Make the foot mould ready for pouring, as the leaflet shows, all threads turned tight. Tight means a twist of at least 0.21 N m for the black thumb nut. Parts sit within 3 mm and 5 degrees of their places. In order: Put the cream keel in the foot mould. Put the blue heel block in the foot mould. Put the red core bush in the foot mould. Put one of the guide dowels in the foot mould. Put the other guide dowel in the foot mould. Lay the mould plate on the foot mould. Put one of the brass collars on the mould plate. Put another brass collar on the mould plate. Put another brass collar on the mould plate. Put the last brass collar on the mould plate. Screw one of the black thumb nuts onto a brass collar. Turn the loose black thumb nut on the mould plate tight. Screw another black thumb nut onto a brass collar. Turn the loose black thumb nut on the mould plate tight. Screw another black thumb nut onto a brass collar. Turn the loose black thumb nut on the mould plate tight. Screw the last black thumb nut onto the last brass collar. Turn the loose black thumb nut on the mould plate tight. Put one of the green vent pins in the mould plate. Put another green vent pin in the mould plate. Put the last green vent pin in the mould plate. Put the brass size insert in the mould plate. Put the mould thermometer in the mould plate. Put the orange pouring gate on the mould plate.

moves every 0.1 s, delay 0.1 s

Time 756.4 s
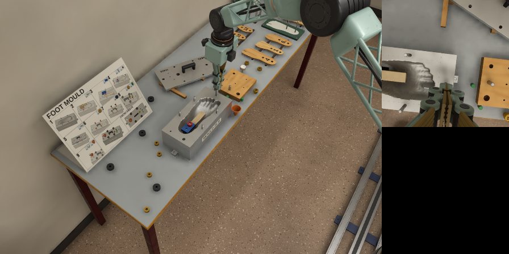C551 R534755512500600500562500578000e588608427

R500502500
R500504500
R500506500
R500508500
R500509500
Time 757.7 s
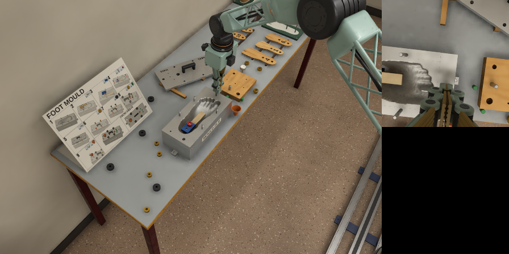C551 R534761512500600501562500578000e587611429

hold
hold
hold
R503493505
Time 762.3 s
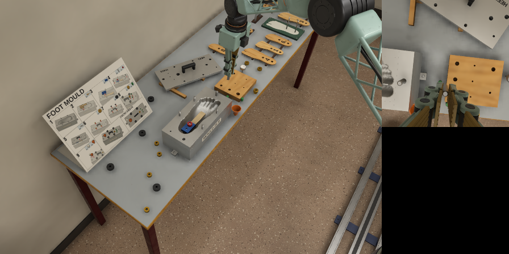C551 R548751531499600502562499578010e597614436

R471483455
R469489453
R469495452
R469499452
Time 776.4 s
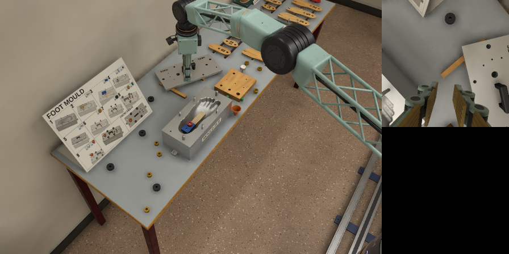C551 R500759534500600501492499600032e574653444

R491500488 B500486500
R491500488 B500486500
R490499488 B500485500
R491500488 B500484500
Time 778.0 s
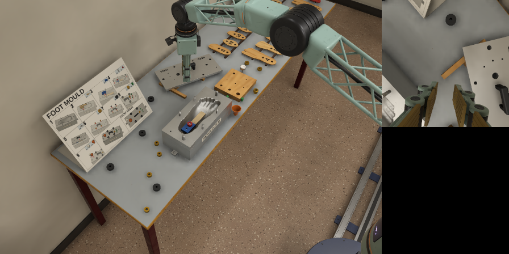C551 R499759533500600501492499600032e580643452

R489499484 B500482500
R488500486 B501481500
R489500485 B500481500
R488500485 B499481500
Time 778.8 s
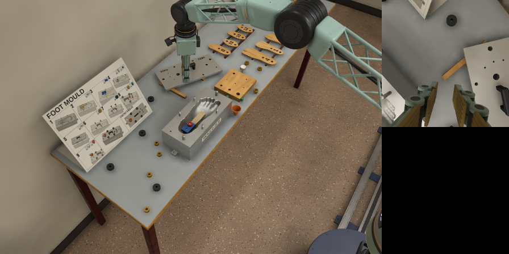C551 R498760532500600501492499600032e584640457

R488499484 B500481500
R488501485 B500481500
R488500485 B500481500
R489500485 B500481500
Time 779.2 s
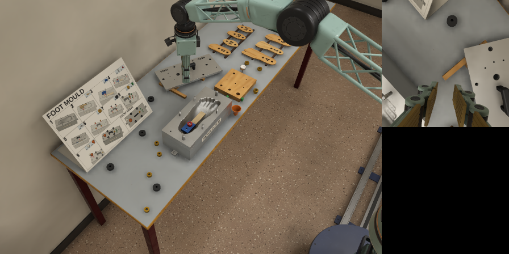C551 R498760532500600501492499600032e586639460

R488500485 B500481500
R489501484 B500482500
R488500485 B500482500
R489500485 B500482500
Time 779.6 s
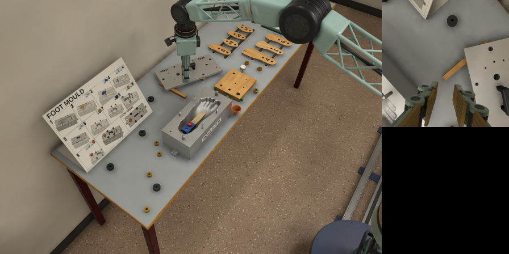C551 R498759532500600501492499600032e587639462

R489500485 B500481501
R488500485 B500481501
R489500485 B500482500
R489500486 B500482500
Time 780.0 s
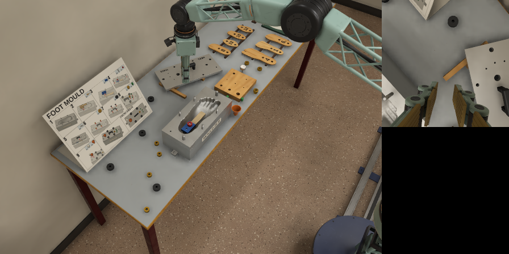C551 R498759531500600501492499600032e589639465

R489500486 B500483500
R489500485 B500483500
R489500485 B499483500
R490500486 B499483500
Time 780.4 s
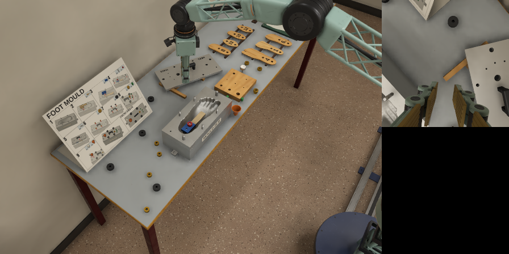C551 R498759531500600501492499600032e591639467

R490500487 B500483500
R489500488 B501484500
R490500487 B500484500
R490500487 B499484500
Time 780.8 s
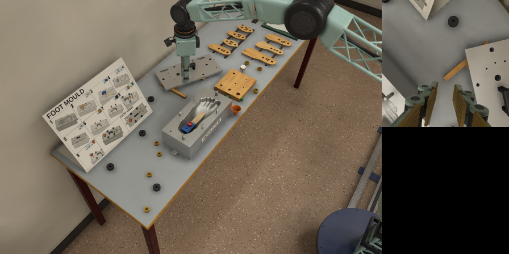C551 R498759531500600501492499600032e592640469

R491500487 B500484500
R491499489 B500485500
R490500489 B500486500
R491499488 B500486500
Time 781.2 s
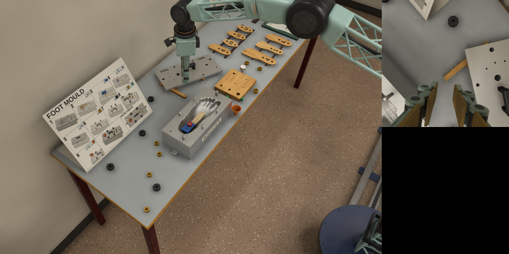C551 R498760531500600501492499600032e594640471

R491501489 B500486501
R493501488 B500486500
R492499489 B500487500
R492501490 B500487500
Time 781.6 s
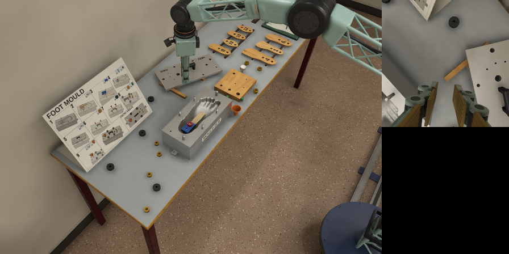C551 R498759531500600501492499600032e596642473

R493501490 B500488500
R492500490 B500488500
R493500491 B500489500
R493500492 B500489500
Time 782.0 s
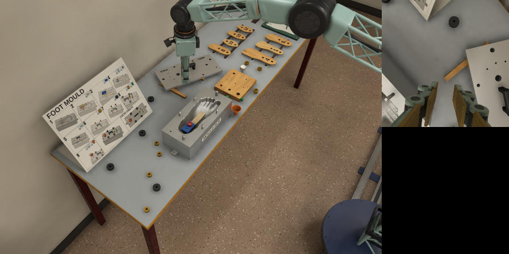C551 R497759530500600501492499600032e597643474

R494501492 B500490500
R494500492 B500490500
R494499493 B500491500
R495500493 B500491500
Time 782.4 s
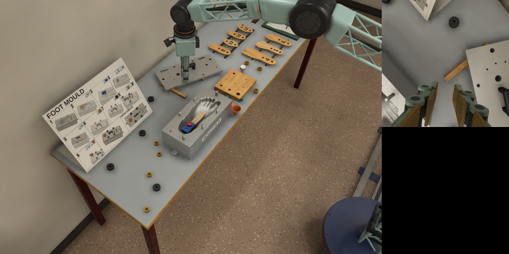C551 R497759530500600501492499600032e598644476

R495500493 B500492500
R495500493 B500492501
R495500494 B500493500
R496500494 B500493500
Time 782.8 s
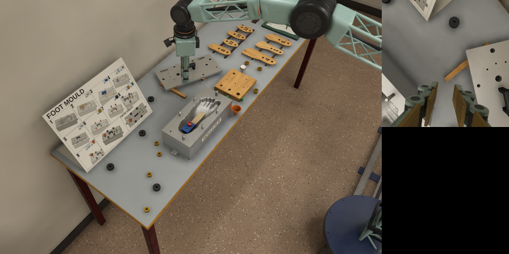C551 R497759530500600501492499600032e599645477

R497500495 B499494500
R497500496 B500495500
R497500496 B500495500
R496501497 B500496500
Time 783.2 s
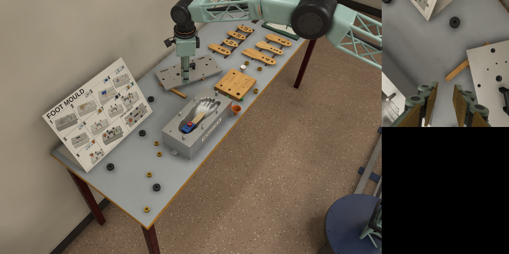C551 R497759530499600501492499600032e600646477

R499500496 B500496500
R497499498 B500497500
R499500498 B500497500
R498499499
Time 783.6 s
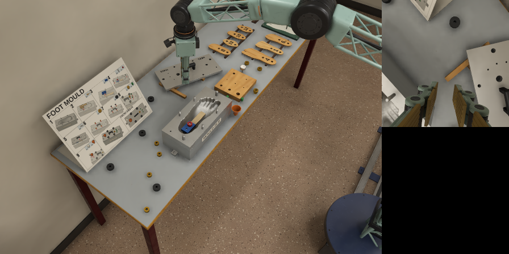C551 R498759530500600501492499600032e600646478

R499501499 B500498500
hold
R500500499
hold
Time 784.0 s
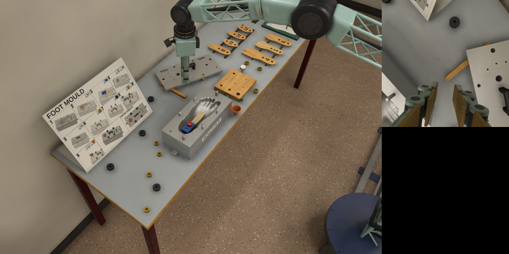C551 R498759530500600501492499600032e600646478

hold
hold
hold
R502501510499498503500
R505502522499495507500
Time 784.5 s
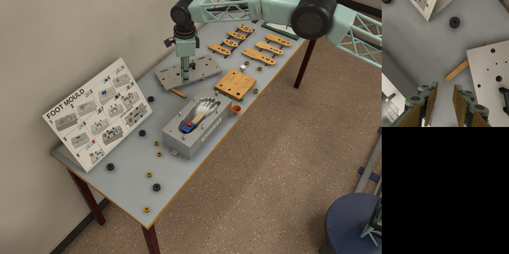C551 R497760530500600501492499600032e600646478

R509505536498492511500
R510508543497491514500
R512512549497490515500
R512513552496489516500
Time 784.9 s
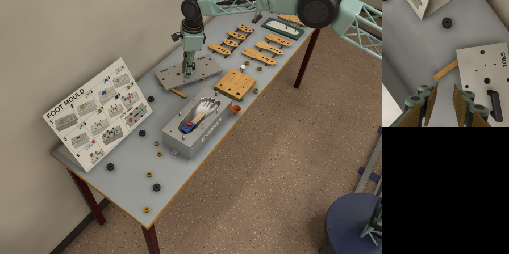C551 R500762542488599498482500598032e607640487

R512511552496488517500
R512513553495489517500
R511512549495490516500
R510512545495491515500
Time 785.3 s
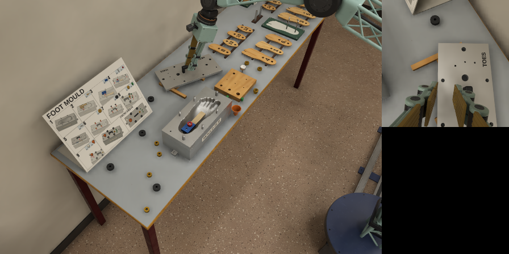C551 R505767562469594488467501594032e618644505

R507511535496492512500
R506509524497495509500
R502506512
hold
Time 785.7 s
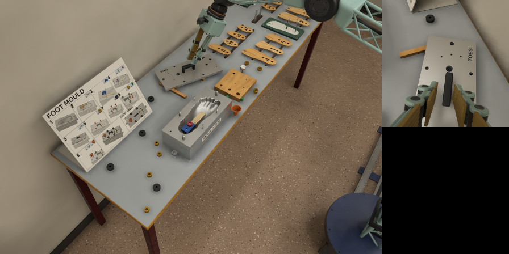C551 R508770576458588479457501590032e625658518

R499500500500500501500
hold
hold
R498504499
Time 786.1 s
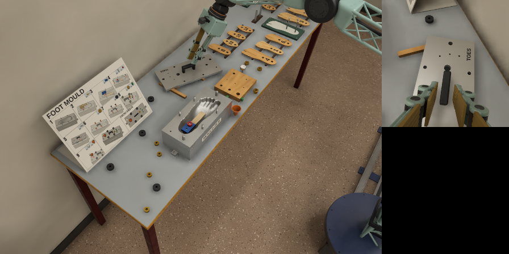C551 R508771578455587478456500590032e626659519

R496508498
R493515497
R491517496
R492517496
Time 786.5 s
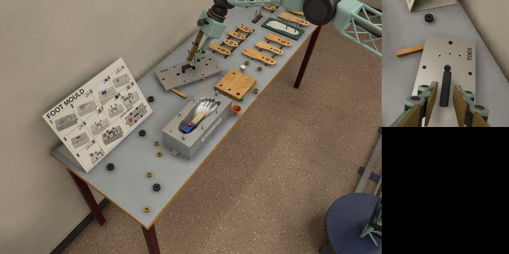C551 R506774577455587478456500590032e625663519

R493513497
R496507499
R497506500
R498504500
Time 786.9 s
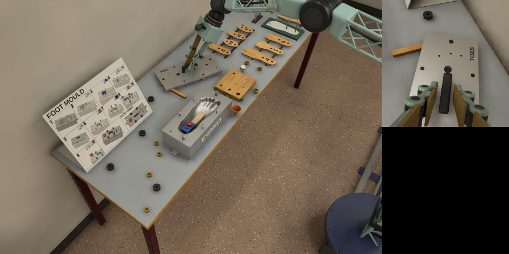C551 R504780576456587478456500590032e623669518

R498502500
hold
hold
R500500500500500501477
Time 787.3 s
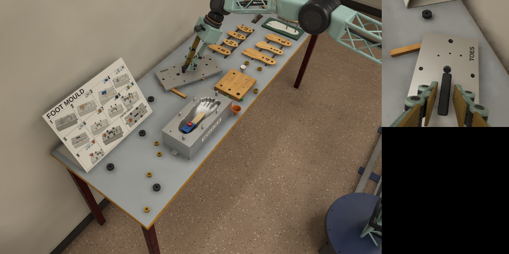C551 R503781576455587478456500590032e623671518

hold
R501500500500500500500
hold
hold
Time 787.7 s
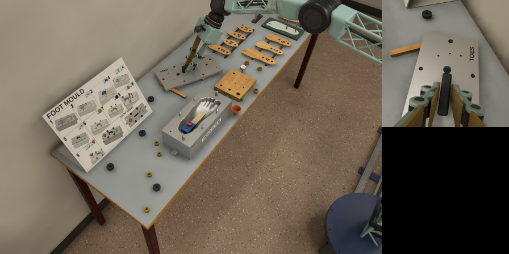C551 R503781576455586478456500590018e623670518

hold
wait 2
R500493500
R501485499500501500500
R502474498500504500500
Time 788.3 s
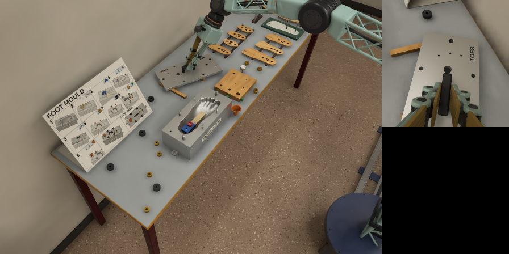C551 R503781576455587478456500590017e623670518

R503462498500507501500
R507452497500511500500
R508451495500515499500
R508452493500517499500
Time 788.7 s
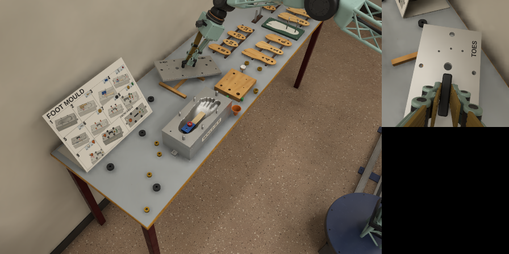C551 R504771575452586483466500594018e625651516

R506457492500518499500
R504461492499518499500
R503463492499517499500
R502469492499517500500
